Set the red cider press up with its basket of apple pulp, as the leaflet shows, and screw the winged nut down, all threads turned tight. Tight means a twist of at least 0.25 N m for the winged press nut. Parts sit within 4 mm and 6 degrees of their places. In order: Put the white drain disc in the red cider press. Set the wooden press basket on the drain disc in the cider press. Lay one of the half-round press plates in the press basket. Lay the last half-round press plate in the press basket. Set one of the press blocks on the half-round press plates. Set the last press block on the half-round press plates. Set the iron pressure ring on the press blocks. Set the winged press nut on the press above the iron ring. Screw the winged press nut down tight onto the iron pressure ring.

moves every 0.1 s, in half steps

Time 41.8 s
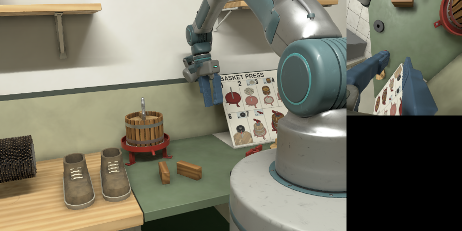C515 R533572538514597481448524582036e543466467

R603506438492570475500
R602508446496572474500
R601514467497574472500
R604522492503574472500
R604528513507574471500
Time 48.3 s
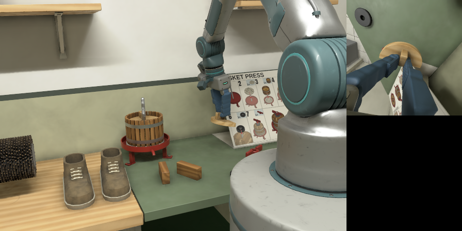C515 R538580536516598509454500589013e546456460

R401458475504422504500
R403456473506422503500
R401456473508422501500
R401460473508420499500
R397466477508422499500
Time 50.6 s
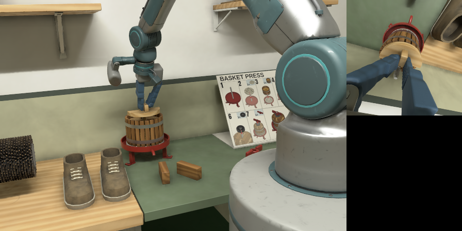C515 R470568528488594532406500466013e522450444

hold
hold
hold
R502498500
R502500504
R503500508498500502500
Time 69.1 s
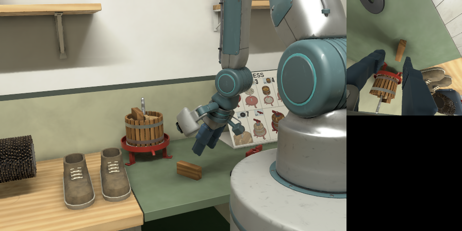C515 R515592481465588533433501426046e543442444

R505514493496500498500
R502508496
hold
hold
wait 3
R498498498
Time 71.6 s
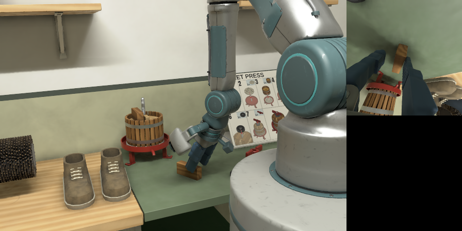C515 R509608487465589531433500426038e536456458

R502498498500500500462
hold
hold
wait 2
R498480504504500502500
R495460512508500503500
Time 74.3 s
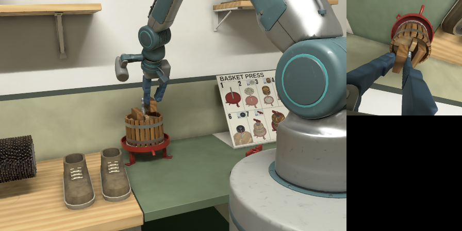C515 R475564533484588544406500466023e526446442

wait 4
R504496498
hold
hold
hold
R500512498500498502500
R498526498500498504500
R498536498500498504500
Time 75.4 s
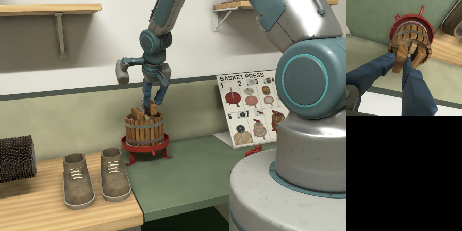C515 R475567533482588544406499465023e526448444

R498532498
R500526496
R498518496
R500508498
hold
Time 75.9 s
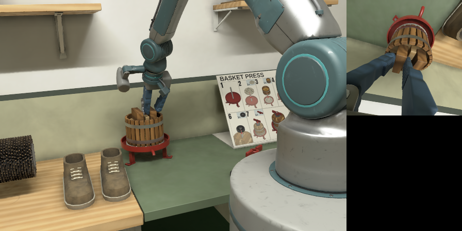C515 R474573533482588544406498465023e524450446

hold
R498500496
R495500494
hold
R495500494500500502510
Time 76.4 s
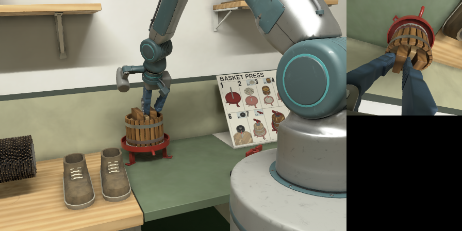C515 R474573533482588544406498465023e524450446

R496500496500498502508
hold
R500498498500500500500
hold
hold
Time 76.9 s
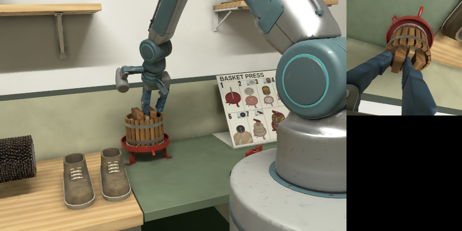C515 R474573532482588544406498465031e524451446

hold
R498484496502500502500
R495468492504498502500
R495456488504498504500
R505460484
R522486476498502500500
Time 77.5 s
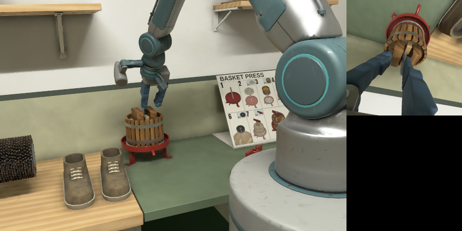C515 R473566531480587546407497464031e526446442

R537512464494504499500
R543536444488510503500
R540542430485514511540
R528538431488520517540
R513528443492522521540
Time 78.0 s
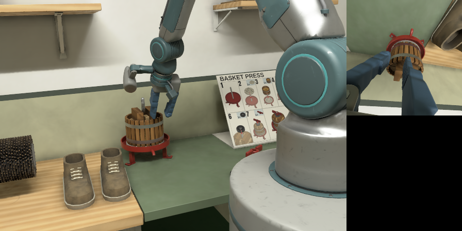C515 R481574518478589540404489474043e529443440

R505524447494526523535
R523530444496538524500
R545536440500550522500
R573538441505558514500
R596536449508558503500
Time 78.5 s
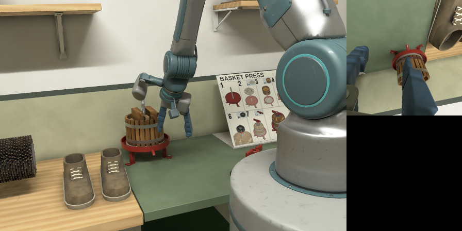C515 R489582504478585547405470508078e528442437

R615532457507554493500
R621526463507552487500
R623520465508548481500
R623518465508546477500
R616528469504540476500
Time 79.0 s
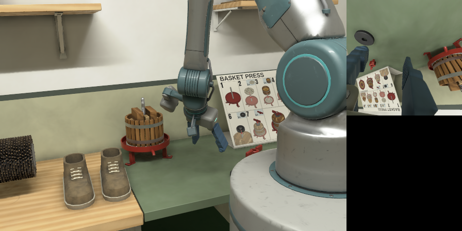C515 R519588494509582557414478546078e526444438

R604540474500534478500
R581548485496526482500
R559546491495520486500
R536536495495512490500
R520524496
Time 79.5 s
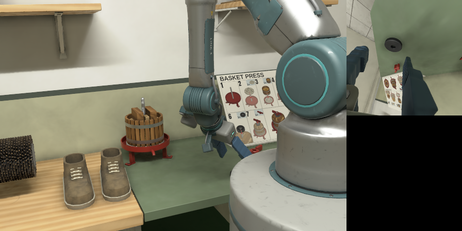C515 R537599491532580550424491564078e523453448

R510512497498502498500
R506506497
R504502500
hold
hold
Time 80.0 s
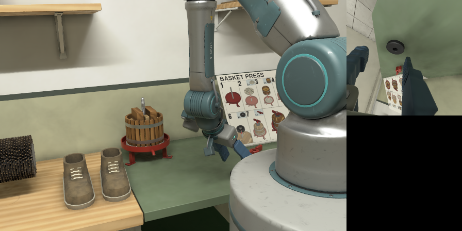C515 R539601490533581549424492565078e523455450

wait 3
R507508505
R513520513
R520534522
R525542528
R524542526
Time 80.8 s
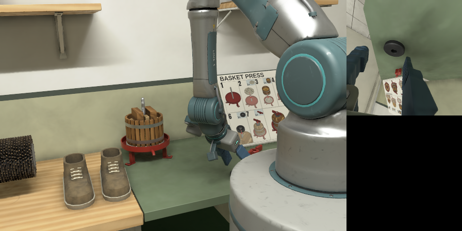C515 R542608495533581549424492565078e524461456

R520534518
R515522511
R512514505
R508508501
hold
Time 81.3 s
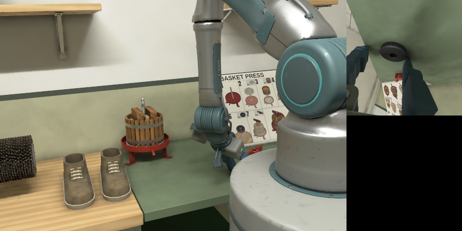C515 R545614498533581549424492565078e526467462

hold
R500496498500500500460
R502498498498500500460
R502498498500500500460
R502498498500500500460
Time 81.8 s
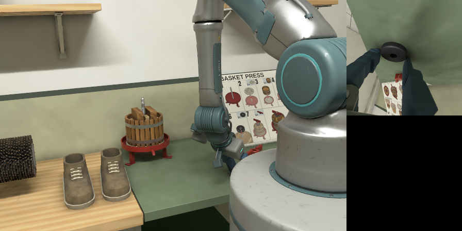C515 R545614498533581549424492565055e527467462

R500498498500500500460
R500498498500500502490
R500498498500500502490
R502498498500500500490
hold
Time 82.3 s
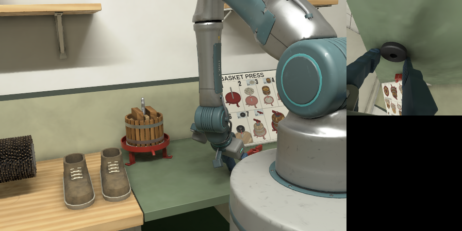C515 R545614498533581548424492565055e527467462

hold
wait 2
R498482502502500502500
R495464509506500503500
R480446522511496505500
R461436532511492507500
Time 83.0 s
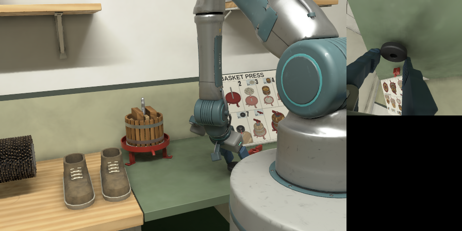C515 R543607501530579553423487563055e528462459

R438430542509486507500
R424426543507478507500
R411426536499466508500
R406426529491454507500
R406426527488446505500
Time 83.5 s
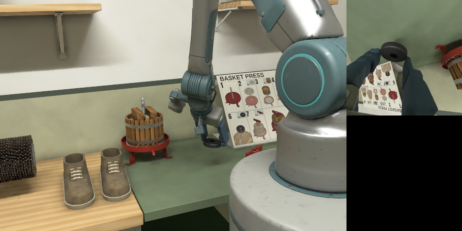C515 R521589510510581558410483540055e530448447

R408426529488444503500
R412420528492442501500
R416416528496442500500
R416416528498440500500
R413422532500438498500
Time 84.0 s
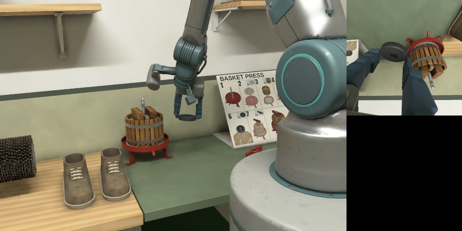C515 R499570518482584552402484493055e536438436

R407428537502434496500
R405432537504432496500
R403434541508434495500
R406436545510440495500
R414448546512454497500
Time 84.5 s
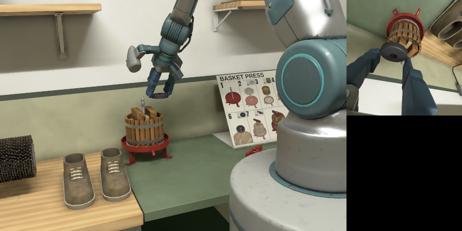C515 R475555528461583540419490442055e535439437

R426460545512468501500
R439478534510482503500
R454494522506490503500
R473508509502496502500
R490512501
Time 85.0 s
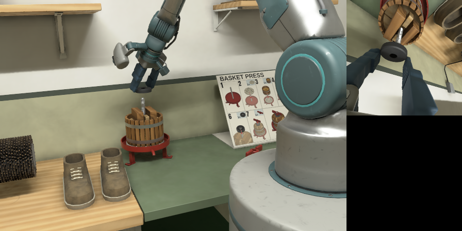C515 R462553535455580539427492432055e531444442

R500510498500500500500
R504506498
R504502498
hold
hold
hold
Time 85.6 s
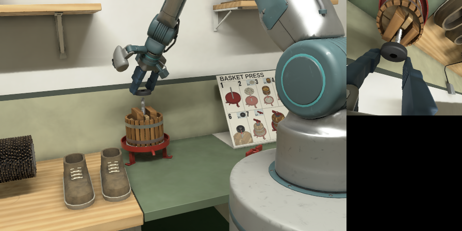C515 R462555535455580539427492432055e530445443

R502502500
R500508500498500500500
R500512500
R502514500
R504514500
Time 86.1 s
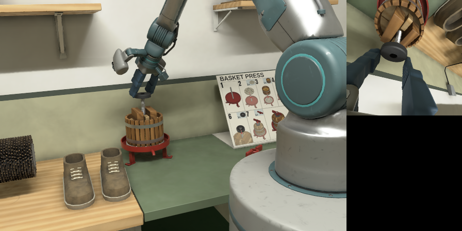C515 R462558535455581538427492432055e529447445

R504514498
R504516498
R504524498
R504532500
R504534498
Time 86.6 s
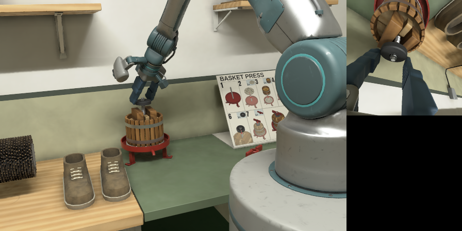C515 R461565535455581538427492432055e528450447

R504528498
R504518498
R504508498
hold
hold
R504498498500500500515
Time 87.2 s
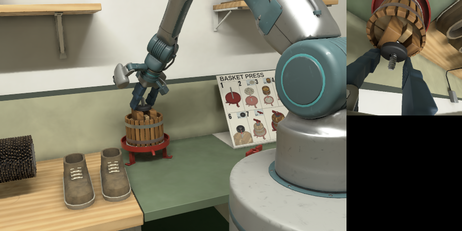C515 R461568535455581538427492432055e526452449

hold
hold
hold
hold
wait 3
R507484491
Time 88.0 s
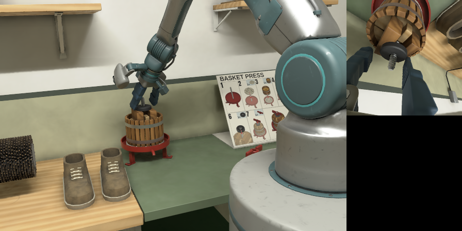C515 R461569535455581538427492432070e526452449

R510470483
R516456478
R524454476
R538458478498502500500
R556472481496506500486
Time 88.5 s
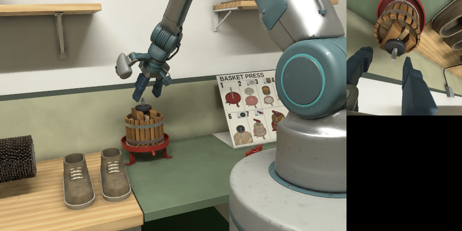C515 R466559531455581538427492432070e531445443

R581496487490516499500
R602516491484528497500
R610532492478538496500
R612542494475542494500
R610548494473546494500
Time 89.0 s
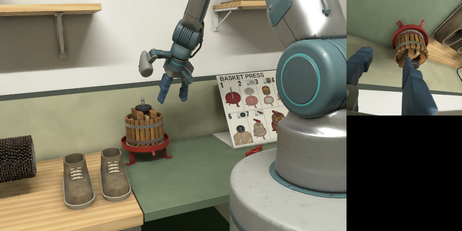C515 R489564528466587536413485454070e539441442

R612550496471548495500
R612550496471550493500
R612552498471552493500
R610552498473552492500
R611552502473552494500
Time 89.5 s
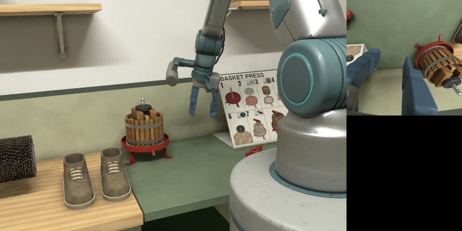C515 R517577528483596524402483499056e546445449

R611550504475554492500
R609550506475556492500
R607550508477556492500
R607548508477556492500
R603546509481552494500
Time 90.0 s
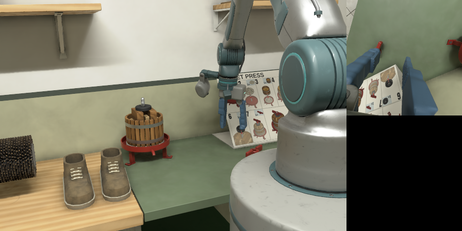C515 R544590530496600508412493548056e555455461

R595542507486544495500
R579534505491530495500
R561526504496516496500
R538516502498506498500
R524510502
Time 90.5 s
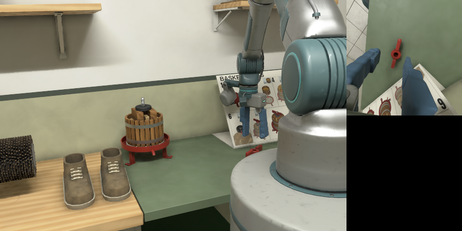C515 R563598532499600500426500568056e564463468

R512504499
R506502499502500498500
hold
R500498498
hold
hold
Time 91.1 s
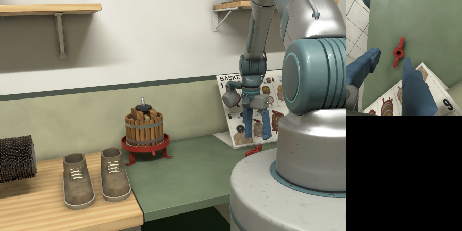C515 R565600533500600500426500568056e565464468

hold
hold
R496496496
hold
R496496496
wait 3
R498512498
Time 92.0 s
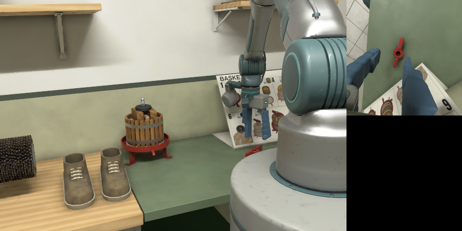C515 R564599532500600500426500568056e564464468

R496528498
R496548498
R498556500500500500500
R500554498
R502544496
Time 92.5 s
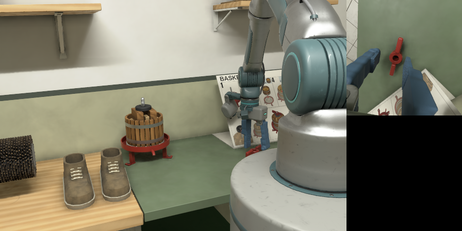C515 R564611533500600499426501568056e564472473

R501530494
R501520494
R501510494
hold
R500496498
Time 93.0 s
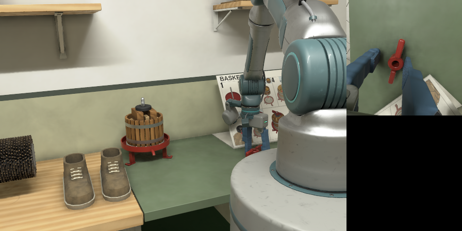C515 R565616532500600500426500568056e565475475

R498496498500500500460
R498496498500500500460
R498498498500500500460
R500496498500500500460
R500496498500500500490
R500496498500500500490
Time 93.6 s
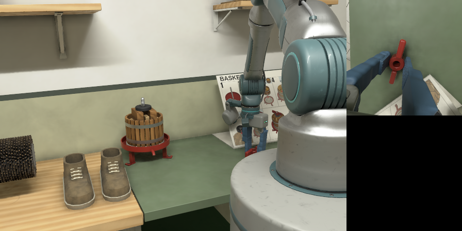C515 R565616532500600499426500568033e565475475

R498496498500500500490
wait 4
R500480498
R496460496502498500500
R480432496502488500500
R459418494500474498500
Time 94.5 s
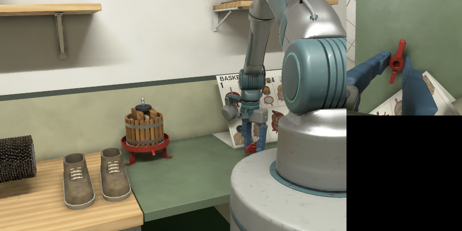C515 R563610532500600500424499565033e564470472

R439416496498452498500
R429428494498432500500
R427442495498420500500
R431450494500416500500
R433452496500416500500
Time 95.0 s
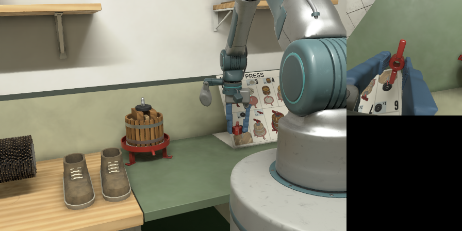C515 R547593531501600500401501513033e555460465

R435452496498418500500
R435450496498418500500
R435452496500416500500
R436448498500416502500
R438446498500416502500
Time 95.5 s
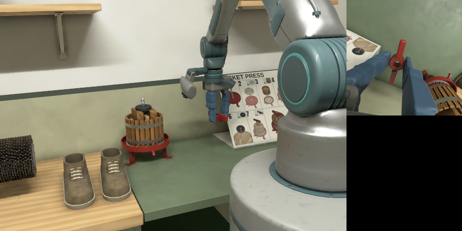C515 R531582531500600500418500443033e547455460

R440446498498418500500
R438446498500418500500
R436448500500416500500
R436450500500416500500
R434454502500416500500
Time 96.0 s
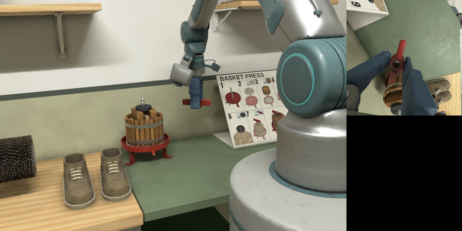C515 R515569531500600499478500403033e540452455

R432456502500418500500
R432460502500418500500
R430460502500416500500
R430464502500416500500
R428466505500418502500
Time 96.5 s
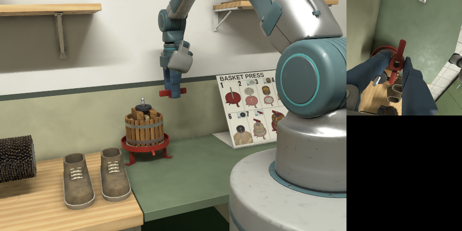C515 R497560532501600499549499413033e532454454

R422466505500422502500
R416468506500428502500
R420476505502448500500
R434486504502468502500
R456496502500486502500
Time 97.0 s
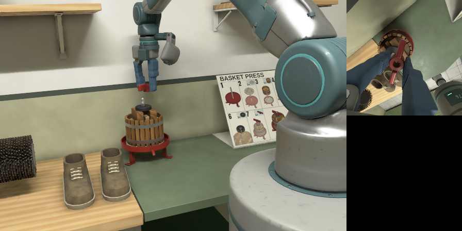C515 R477554534501600499587499450033e523461455

R476504500500494502500
R490506499
R498504498
hold
hold
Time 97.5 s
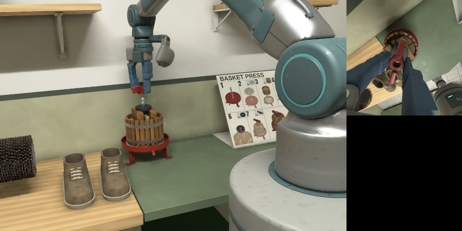C515 R473556534500600499588499452033e521463456

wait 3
R506496499
hold
hold
R504494498
hold
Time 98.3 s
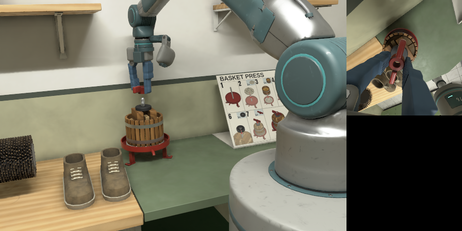C515 R474556534500600499588500452033e521463456

hold
R504504496
R502510496
R502514496
R502512496
